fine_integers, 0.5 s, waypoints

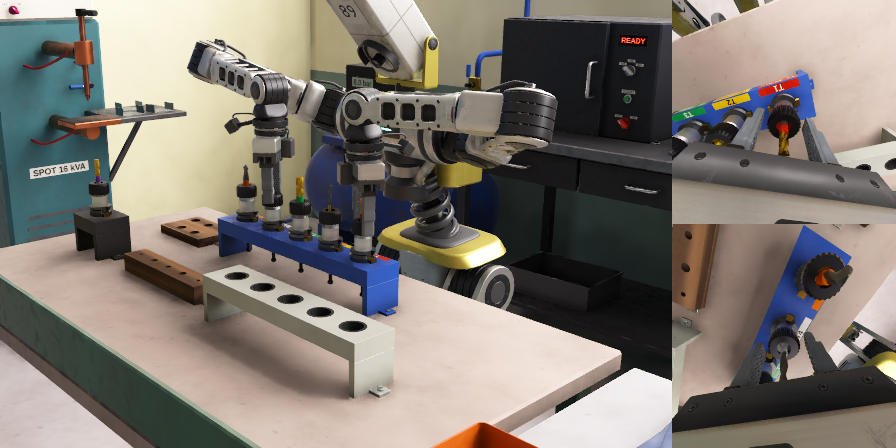R 319 -89 158, 0 0 -100, -75 -67 0, 54. L 306 175 151, 0 0 -100, 45 89 0, 54. Base. Camera 1236 1234 561, -61 -74 -28, -77 63 0
31936,-8924,15764,-28639,12816,-15,5445,30617,17483,15063,-7296,-30555,-65,5404,0,0,0

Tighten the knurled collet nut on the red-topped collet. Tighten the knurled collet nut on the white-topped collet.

31934,-8849,15777,-31286,-3085,-83,5445,30554,17485,15122,8825,-30140,-40,5404,2,-7,-3
